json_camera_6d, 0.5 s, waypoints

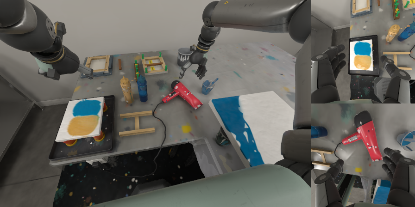R 199 -162 692, -15 64 75, 94 -14 30, 99, tips 0 -59 145, 23 58 147, 0 57 147, -23 58 147. L -287 -105 419, -31 9 95, 95 13 30, 88, tips 0 54 145, 23 -52 147, 0 -52 147, -23 -53 147. Base. Camera 646, 0 -63 -78
{"right": {"position": [0.199, -0.162, 0.692], "rotation": [-0.296, -0.756, 0.584, 0.944, -0.138, 0.300], "gripper": 0.099, "thumb": [0.000, -0.059, 0.145], "index": [0.023, 0.058, 0.147], "middle": [0.000, 0.057, 0.147], "ring": [-0.023, 0.058, 0.147]}, "left": {"position": [-0.287, -0.105, 0.419], "rotation": [0.094, -0.988, 0.122, 0.946, 0.127, 0.300], "gripper": 0.088, "thumb": [0.000, 0.054, 0.145], "index": [0.023, -0.052, 0.147], "middle": [0.000, -0.052, 0.147], "ring": [-0.023, -0.053, 0.147]}, "base": [0.000, 0.000, 0.000]}

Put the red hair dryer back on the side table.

{"right": {"position": [0.199, -0.160, 0.691], "rotation": [-0.296, -0.757, 0.583, 0.944, -0.138, 0.300], "gripper": 0.100, "thumb": [0.000, -0.060, 0.145], "index": [0.023, 0.058, 0.147], "middle": [0.000, 0.058, 0.147], "ring": [-0.023, 0.057, 0.147]}, "left": {"position": [-0.287, -0.104, 0.418], "rotation": [0.102, -0.989, 0.109, 0.945, 0.131, 0.298], "gripper": 0.089, "thumb": [0.000, 0.053, 0.145], "index": [0.023, -0.053, 0.147], "middle": [0.000, -0.053, 0.147], "ring": [-0.023, -0.053, 0.147]}, "base": [-0.091, 0.000, -0.001]}
